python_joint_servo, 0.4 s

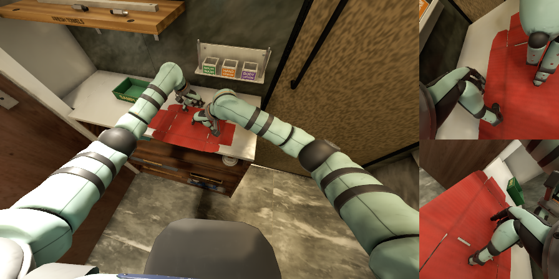R joints 68 22 -51 86 73 -76 18, 541 62 810, 12 -6 -99, 39 92 -1, 61, tips 13 -11 102, 13 89 104, 5 37 63. L joints 68 21 -22 57 81 -99 -1, 643 117 804, -12 19 -98, -53 82 22, 32, tips 13 -9 91, 13 -71 91, 5 -37 63. Torso joints 180. Base. Camera 176 4 1284, 54 4 -84, 6 -100 -1
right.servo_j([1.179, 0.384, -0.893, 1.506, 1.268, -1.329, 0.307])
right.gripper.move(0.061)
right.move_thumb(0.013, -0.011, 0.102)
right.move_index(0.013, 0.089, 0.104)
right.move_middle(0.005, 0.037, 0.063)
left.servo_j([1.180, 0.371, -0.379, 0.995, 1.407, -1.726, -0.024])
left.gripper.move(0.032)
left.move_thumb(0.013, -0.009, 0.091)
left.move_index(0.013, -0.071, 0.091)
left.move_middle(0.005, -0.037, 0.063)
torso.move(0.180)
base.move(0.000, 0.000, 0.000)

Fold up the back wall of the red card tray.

right.servo_j([1.177, 0.377, -0.902, 1.487, 1.264, -1.329, 0.298])
right.gripper.move(0.046)
right.move_thumb(0.014, -0.006, 0.102)
right.move_index(0.016, 0.080, 0.107)
left.servo_j([1.173, 0.385, -0.378, 1.041, 1.433, -1.771, 0.018])
left.move_thumb(0.012, -0.009, 0.091)
left.move_index(0.013, -0.068, 0.092)
torso.move(0.179)
